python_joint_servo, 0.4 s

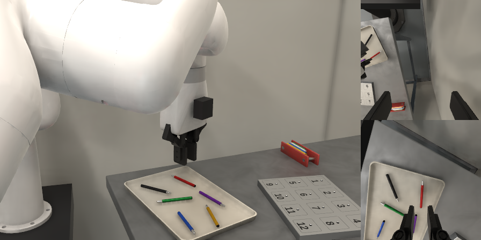R joints 53 46 11 61 -8 73 -62, 406 247 80, 0 0 -100, 82 57 0, 22. L joints -48 -19 23 118 8 80 153, 424 465 250, 0 0 -100, 0 100 0, 89. Camera 220 -472 395, 22 92 -32, 97 -24 1
right.servo_j([0.921, 0.811, 0.193, 1.062, -0.142, 1.282, -1.080])
right.gripper.move(0.022)
left.servo_j([-0.839, -0.339, 0.404, 2.055, 0.132, 1.401, 2.663])
left.gripper.move(0.089)

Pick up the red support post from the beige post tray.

right.servo_j([0.932, 0.831, 0.182, 1.085, -0.145, 1.231, -1.024])
